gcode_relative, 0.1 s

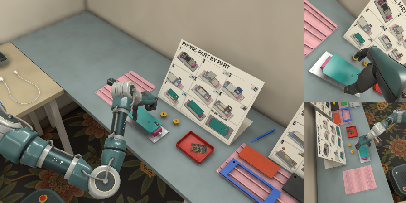R 558 -298 911, 1 -2 -100, 100 -8 1, 85, tips 15 -3 124, 24 97 125, 7 97 125, -10 41 65, -21 39 60. Base. Camera -52 -857 1798, 54 46 -71, 65 -76 0

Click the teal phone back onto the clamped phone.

G91 G1 X-9.9 Y2.8 Z12.9 A0.1 B0.1 C-0.3 S85.3
